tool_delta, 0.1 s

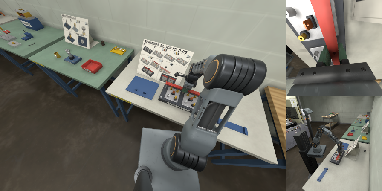R 318 577 445, -1 100 0, 43 0 90, 24. Base. Camera 671, 0 83 56, 100 0 0

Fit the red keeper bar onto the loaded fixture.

R500500504500499499477
